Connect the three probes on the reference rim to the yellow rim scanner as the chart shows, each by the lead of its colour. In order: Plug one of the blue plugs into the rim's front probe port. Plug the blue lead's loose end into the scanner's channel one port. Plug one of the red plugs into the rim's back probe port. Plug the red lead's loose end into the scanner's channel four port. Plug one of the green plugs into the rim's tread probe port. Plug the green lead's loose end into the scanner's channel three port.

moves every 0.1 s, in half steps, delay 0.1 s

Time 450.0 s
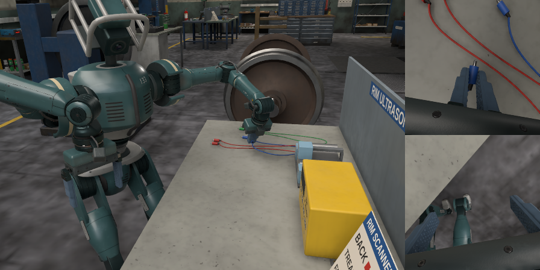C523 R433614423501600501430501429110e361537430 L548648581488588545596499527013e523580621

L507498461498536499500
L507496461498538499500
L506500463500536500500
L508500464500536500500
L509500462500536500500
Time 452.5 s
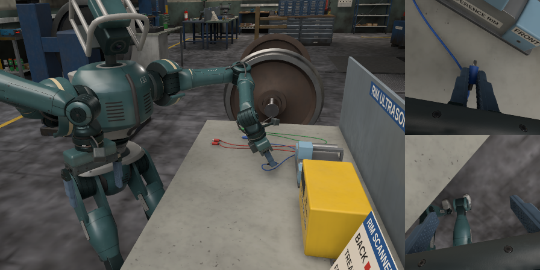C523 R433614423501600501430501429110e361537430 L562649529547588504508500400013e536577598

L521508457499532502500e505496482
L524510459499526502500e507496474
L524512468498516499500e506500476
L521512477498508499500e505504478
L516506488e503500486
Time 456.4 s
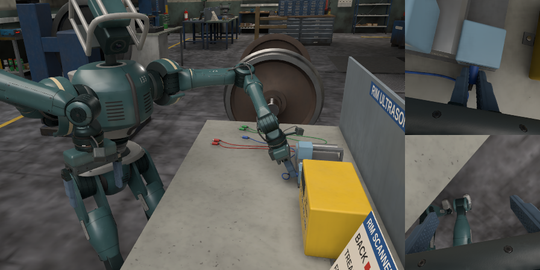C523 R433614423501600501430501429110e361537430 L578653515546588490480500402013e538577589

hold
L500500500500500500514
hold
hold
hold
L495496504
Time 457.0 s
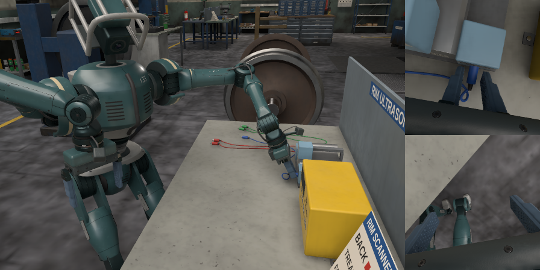C523 R433614423501600501430501429110e361537430 L578653515546588490480500402027e538577589

L484486512
L475476525500496500500
L472472544500486500500
L473476554500476500500
L477482551500468500500
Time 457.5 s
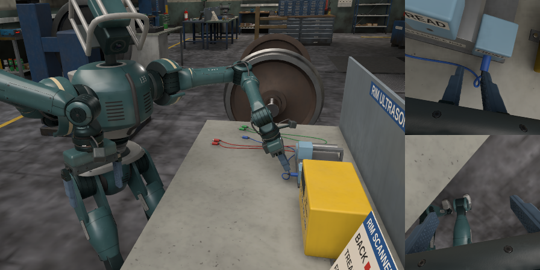C523 R433614423501600501430501429110e361537430 L572648523546588494487500401027e537576596

L483488545500464500500
L487490541502464501500
L486492538502464501500
L486494538500464500500
L488494539500462500500
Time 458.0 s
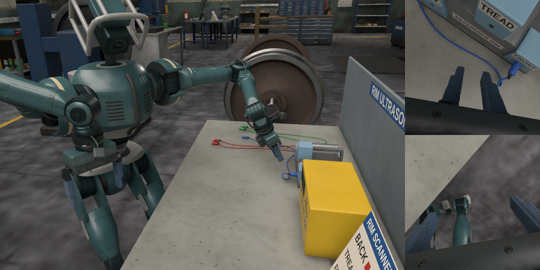C523 R433614423501600501430501429110e361537430 L568645535546588509521500402027e535576601

L489494542500462500500
L490494540500464500500
L488494539502464501500
L488496539502464501500
L490496540501462498500
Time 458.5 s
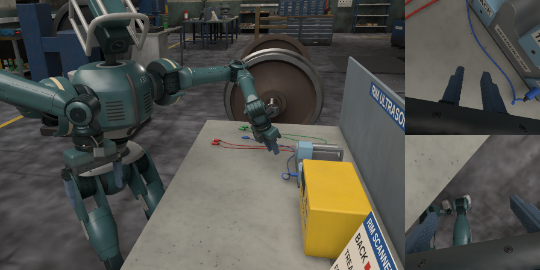C523 R433614423501600501430501429110e361537430 L565643546539589525553500416027e533576604

L490496540501462498500e494494511
L490496540500464500500
L490496540500464500500
L489496542500462500500
L490496540500464500500
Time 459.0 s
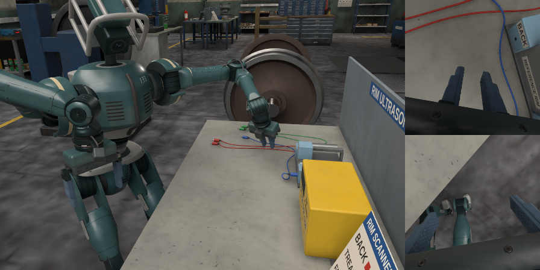C523 R433614423501600501430501429110e361537430 L562642557528588537580500440027e532576608

L492498541502464501500
L490498540502464501500
L490498540500464500500
L492498541500464500500
L492498541500462500500
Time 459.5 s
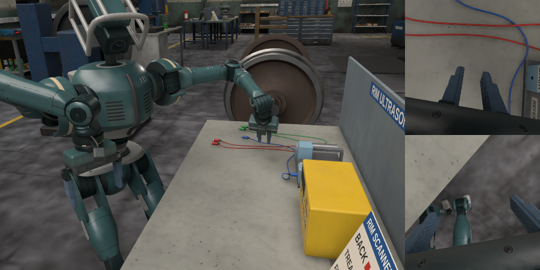C523 R433614423501600501430501429110e361537430 L559641568513588545596500471027e529577613

L490498540500462500500
L490500540500464500500
L489500542502464501500
L492500541503464499500
L492500541501462498500
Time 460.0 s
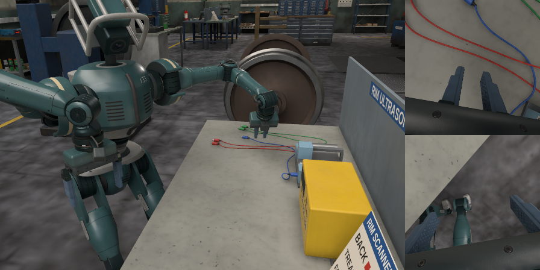C523 R433614423501600501430501429110e361537430 L556641580497588547600500507027e525578619

L492500541500464500500
L492500541500464500500
L492502541500464500500
L490502540500464500500
L490502540500462500500
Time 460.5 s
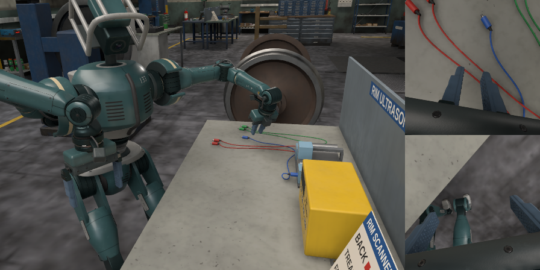C523 R433614423501600501430501429110e361537430 L554641591481588543591500541027e520579626

L492502541500464500500
L492504541500464500500
L490504540500464500500
L492504541502464501500e477510517
L492506541502464501500e477512517
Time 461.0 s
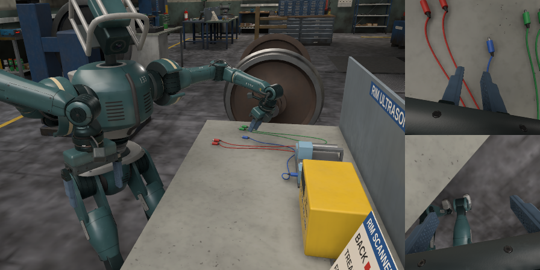C523 R433614423501600501430501429110e361537430 L551642603467588533571500570027e513580632

L492508541500464500500
L490512544501466498500
L487518550501468498500
L488520548500476500500
L490524535500488500500e488494509
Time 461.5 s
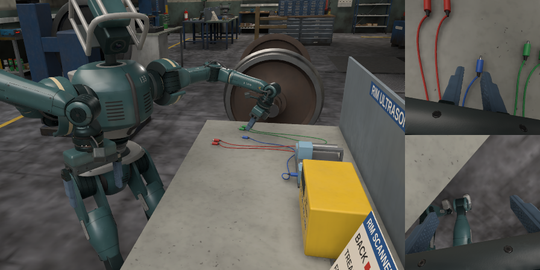C523 R433614423501600501430501429110e361537430 L548646615458588521544500590027e506583637

L493522521500496500500
L497512510
hold
L500500500
hold
L500504500
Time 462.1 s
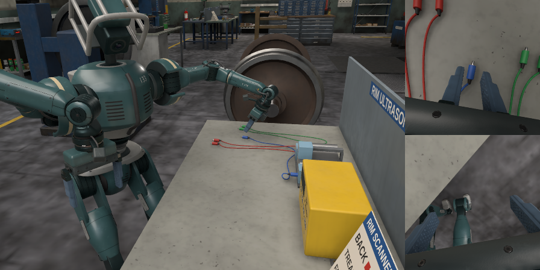C523 R433614423501600501430501429110e361537430 L547649619457588519541500591027e504582639

L497514501
L496524500500498500500
L496530503
L498532504
L499528502
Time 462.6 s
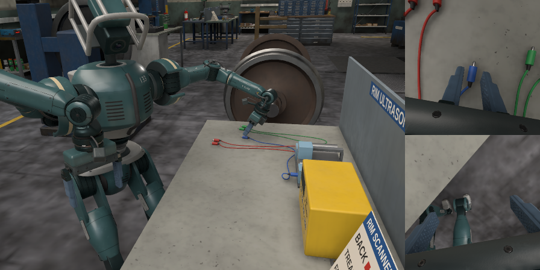C523 R433614423501600501430501429110e361537430 L546655620457588519541500591027e505581638

L498522499
L498514499
L500508500
hold
hold
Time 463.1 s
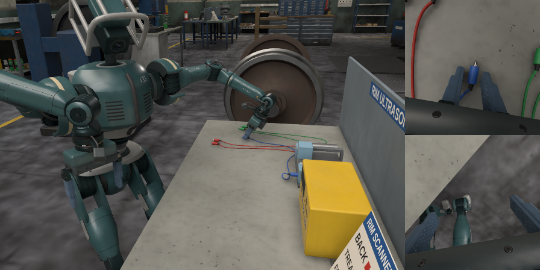C523 R433614423501600501430501429110e361537430 L546660620457588519541500591027e506581637

L500500500500500500473
hold
hold
hold
hold
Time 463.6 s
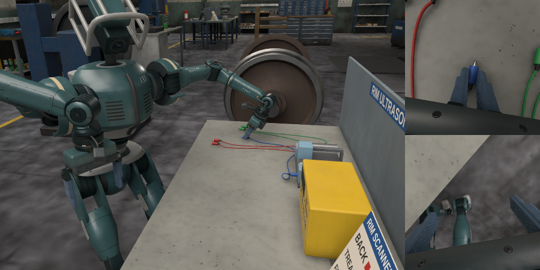C523 R433614423501600501430501429110e361537430 L546660620457588519541500591013e506581637

hold
L501484489
L502470476500502500500
L500466454500510500500
L500470436500520500500
L503476431500530500500
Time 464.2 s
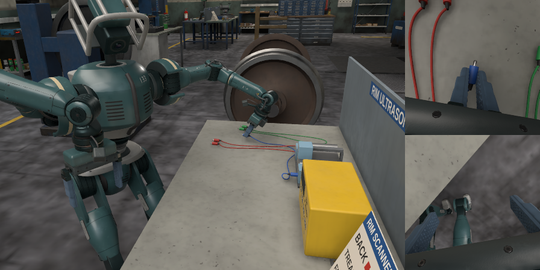C523 R433614423501600501430501429110e361537430 L546654612459589521546500589013e507581637

L503482436500534500500
L503488440499536502500
L503490445499536502500
L503492445500538500500
L503494445500538500500
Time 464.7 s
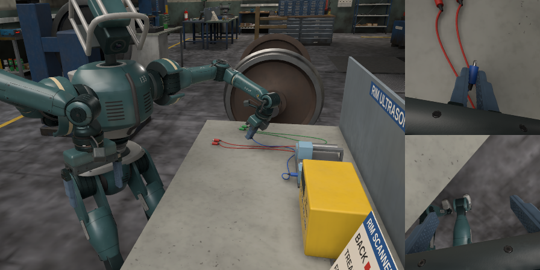C523 R433614423501600501430501429110e361537430 L547649595468588534573500569013e515580630

L503494445500536500500
L503494445500536500500
L503494445499536502500
L502496442499538502500
L503496445500536500500
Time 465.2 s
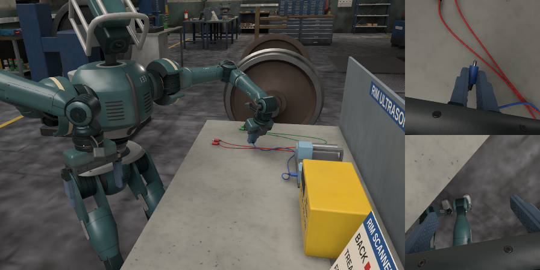C523 R433614423501600501430501429110e361537430 L548648579481588543592500539013e523579621

Re502500501 L503496445500536500500e527492458
L503496443498538499500e526490455
L505496444498538499500
L503498445500536500500
L503500445500536500500
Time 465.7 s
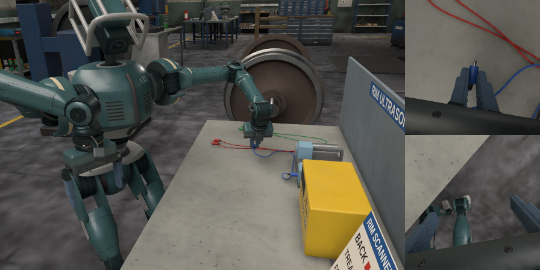C523 R433614423501600501430501429110e361536430 L549647564498588547600500504013e531578609

L503500443500538500500
L503498445500538500500
L503498443500536500500
L505500444499536502500
L505500444497538501500
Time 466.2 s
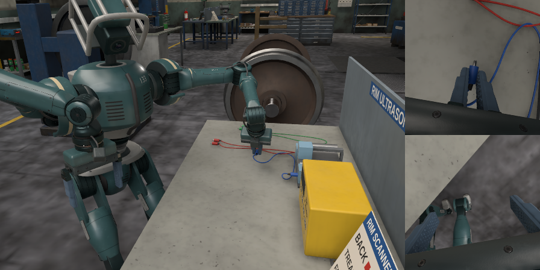C523 R433614423501600501430501429110e361536430 L549646548515588545595500468013e536577597

L505500444498538499500
L505500444500536500500e509490455
L505500444500536500500
L504500446500538500500
L504500446500538500500
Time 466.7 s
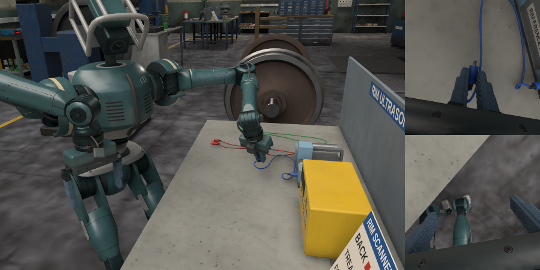C523 R433614423501600501430501429110e361537430 L551646532530588537577500437013e539575585

L505502444500536500500
L505502444500536500500
L505502444498538499500
L505502444497538501500
L507502445499536502500
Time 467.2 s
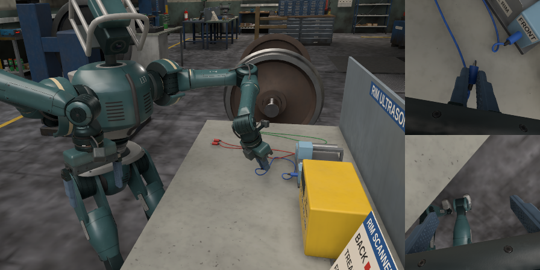C523 R433614423501600501430501429110e361537430 L552647517541588523550500413013e540575575

L507502445500536500500
L507504445500538500500
L507504445500538500500
L509504446500536500500
L510504444498538499500
